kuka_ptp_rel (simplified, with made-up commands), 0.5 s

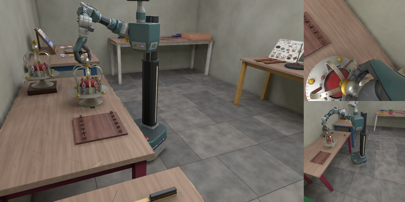R joints 118 23 -118 84 103 -73 75, 586 -35 1022, -35 12 -93, 88 -29 -38, 30, tips 16 24 124, 24 68 125, 6 70 125, -10 43 56, -22 42 51. Torso joints 660. Base. Camera 1420 992 1308, -77 -49 -40, -55 84 3

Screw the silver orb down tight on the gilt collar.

PTP_REL {A1 2.74, A2 -5.98, A3 -5.71, A4 -3.88, A5 10.72, A6 -10.10, A7 54.62}
GRIP(14.9)
SET_thumb({thumb_x -0.7, thumb_y 0.2, thumb_z -0.1})
SET_index({index_x 0.5, index_y 0.3, index_z 0.0})
SET_middle({middle_x 0.5, middle_y 0.0, middle_z 0.1})
SET_base({forward 0.2, left -0.1, turn_left -0.05})
